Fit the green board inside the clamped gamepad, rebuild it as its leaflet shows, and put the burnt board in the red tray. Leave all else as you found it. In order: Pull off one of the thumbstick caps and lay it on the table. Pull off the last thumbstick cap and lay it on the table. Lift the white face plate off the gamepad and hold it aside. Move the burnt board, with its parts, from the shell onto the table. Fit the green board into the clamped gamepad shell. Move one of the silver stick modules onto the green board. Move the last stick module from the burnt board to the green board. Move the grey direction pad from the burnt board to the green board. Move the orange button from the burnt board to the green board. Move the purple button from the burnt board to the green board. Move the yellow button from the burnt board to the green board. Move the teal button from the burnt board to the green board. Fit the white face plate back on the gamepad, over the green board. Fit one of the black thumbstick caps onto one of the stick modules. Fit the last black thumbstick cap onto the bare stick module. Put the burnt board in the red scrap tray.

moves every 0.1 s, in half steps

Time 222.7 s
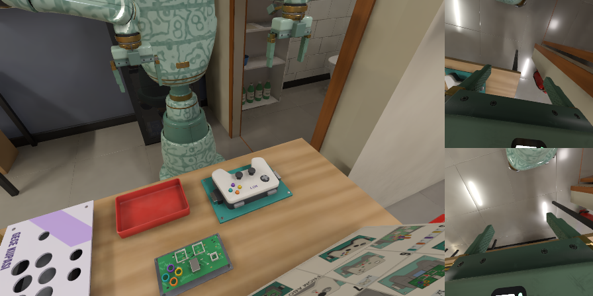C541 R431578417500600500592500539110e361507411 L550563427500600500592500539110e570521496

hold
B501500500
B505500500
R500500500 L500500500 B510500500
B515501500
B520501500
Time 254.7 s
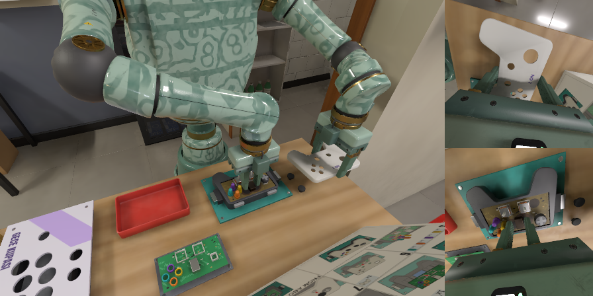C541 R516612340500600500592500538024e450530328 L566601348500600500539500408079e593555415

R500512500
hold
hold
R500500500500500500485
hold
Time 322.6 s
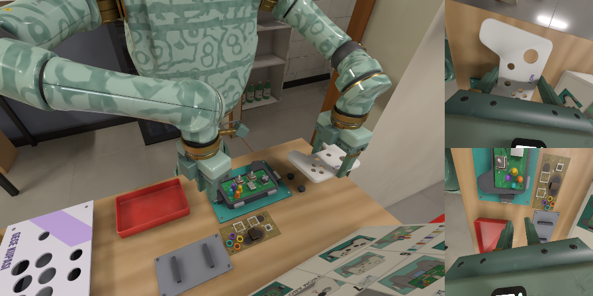C541 R489599323501600500567500426024e418523323 L567600348499600500539500408079e593555415

R455494461500462500500
R455494461500462500500
R453494461500460500500
R453494461498462502500
R459494465498466502500
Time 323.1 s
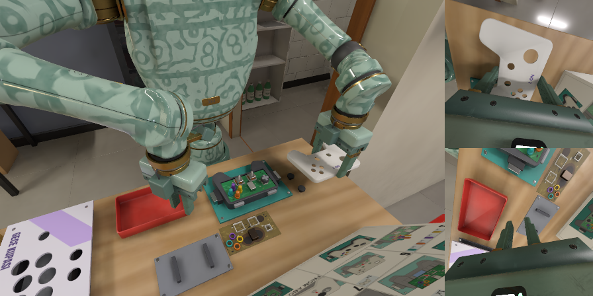C541 R476597312500600500590500457024e408518324 L566600348499600500539500408079e593555415

R469496475500474500500
R482496485500484500500 L488498500
R492498494 L472498497
L446500494
L420500490
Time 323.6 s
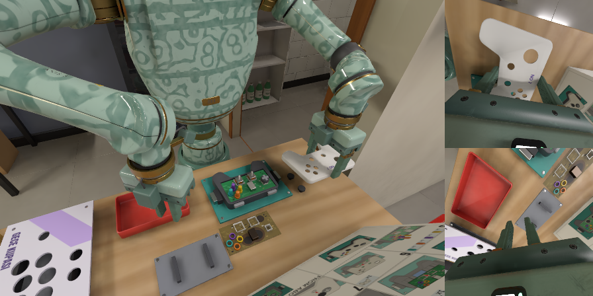C541 R471596308500600500595500469024e405517324 L561601347500600500539500408079e591556413

L402498489
L396498487
L394500487e446512450
L394498487e441512452
L394498489
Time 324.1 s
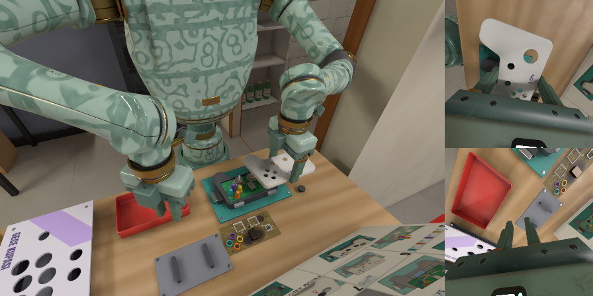C541 R471596308500600500595500469024e405517324 L534601344500600500539500408079e579558400

L396500489
L418514490
L444528494
L472532499
L490526500
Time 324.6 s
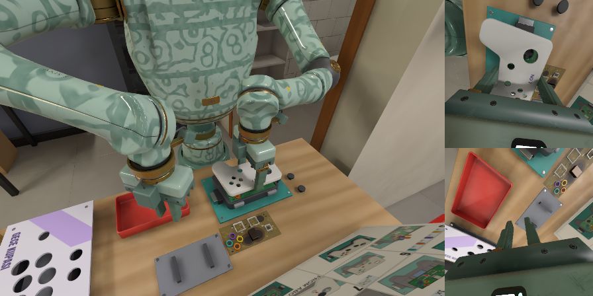C541 R471596308500600500595500469024e405517324 L516605342500600501539501408079e566560393

L500520502
L500512500
hold
hold
L500500502
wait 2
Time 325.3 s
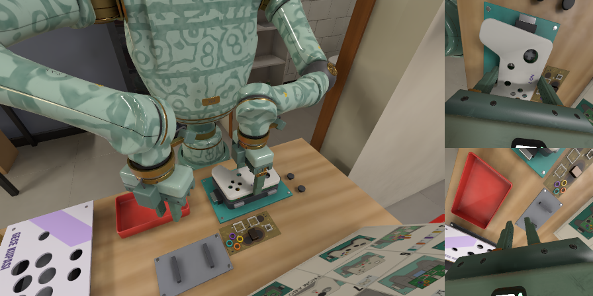C541 R471596308500600500595500469024e405517324 L515609342500600500539500408079e565562394

hold
L500500500
L500504502
L500508502
L500512502e494512508
L500512500
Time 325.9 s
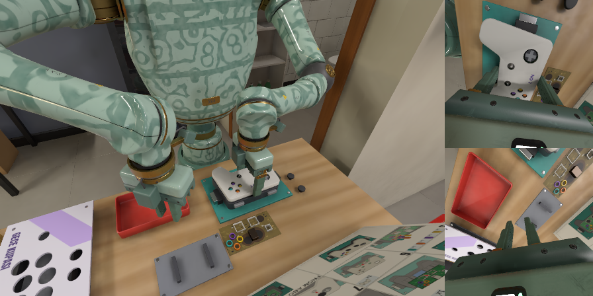C541 R471596308500600500595500469024e405517324 L515611342500600500539500408079e564563395

L500510500
L500508500
hold
hold
L500506500
L500510500
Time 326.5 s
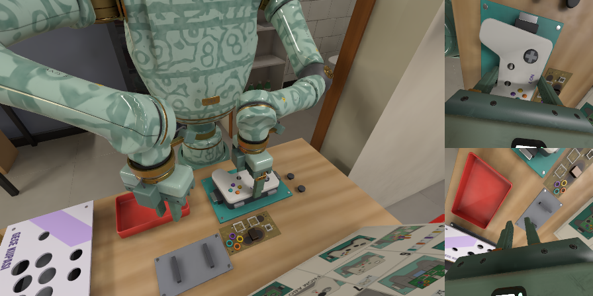C541 R471596308500600500595500469024e405517324 L515612342500600500539500408079e564564395

L500514500
L500518500
L500520502
hold
L500514500
L500508500
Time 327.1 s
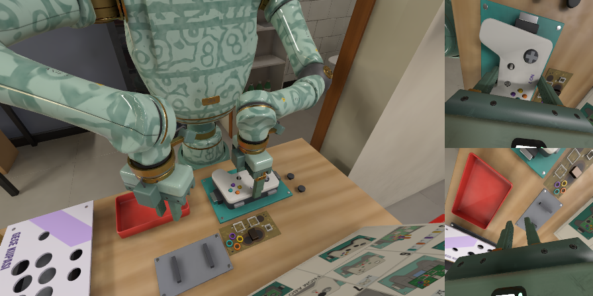C541 R471596308500600500595500469024e405517324 L515612342500600500539500408079e564564396

L500502500
L500496500
hold
hold
L500496500500500500511
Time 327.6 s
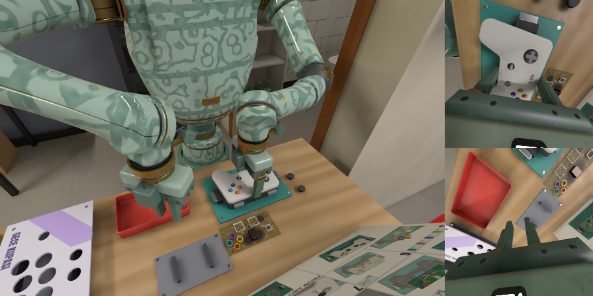C541 R471596308500600500595500469024e405517324 L515612342500600500539500408079e564564396

hold
hold
hold
L500496502
L500486500
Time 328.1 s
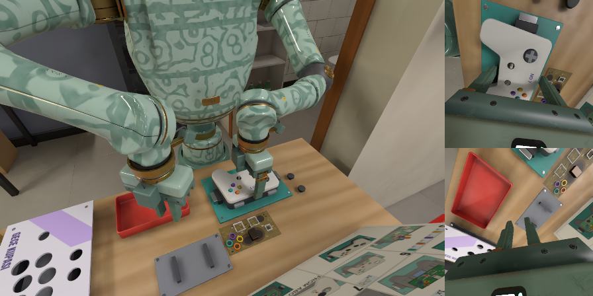C541 R471596308500600500595500469024e405517324 L515611342500600500539500408090e564564395

L502474500
L510454504
L524440511
L555458522
L581486532500500500460e563496544
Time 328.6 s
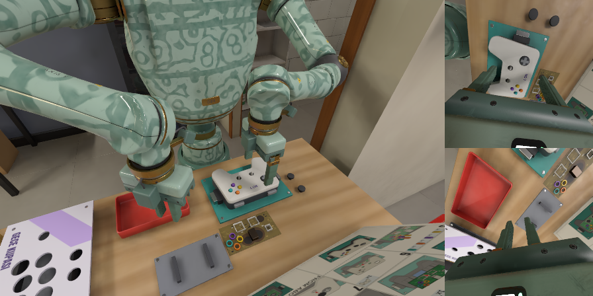C541 R471596308500600500595500469024e405517324 L523601345500600500539500408090e572558395

L597502537500500500460e566506560
L599510537502500500460e564504564
L591522535502500500469e554508566
L581534532e538514565
L553544522
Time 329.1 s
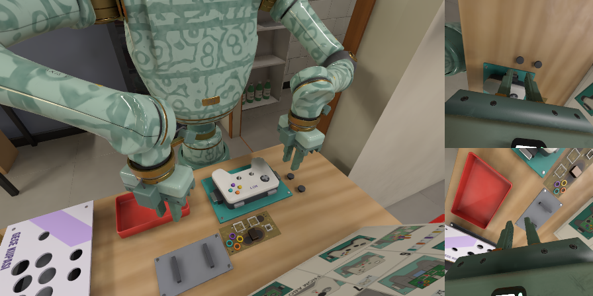C541 R471596308500600500595500469024e405517324 L546606353499600500539500408025e586561412

L524550511
L504542504500502498500
L500528500
L500516500
L500510500
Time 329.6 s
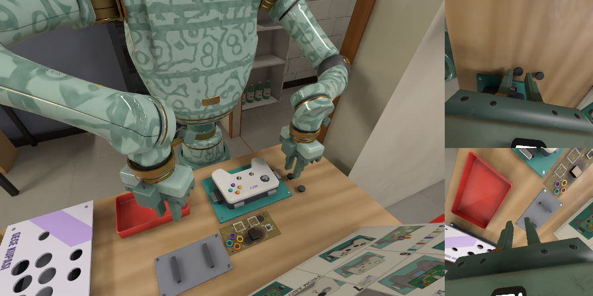C541 R471596308500600500595500469024e405517324 L548615354500600500538500408025e585565416

hold
hold
hold
L500508502
L500518502
L500522500
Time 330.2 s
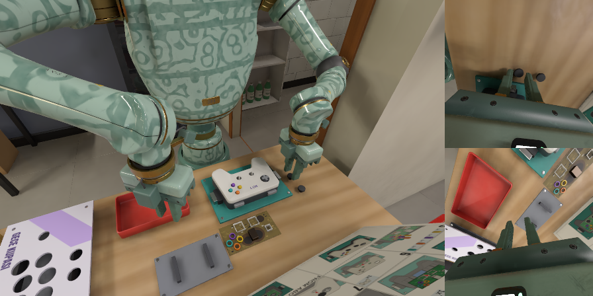C541 R471596308500600500595500469024e405517324 L548617354500600500539500408025e584566417

L500518500
L500512500
L500508502
hold
hold
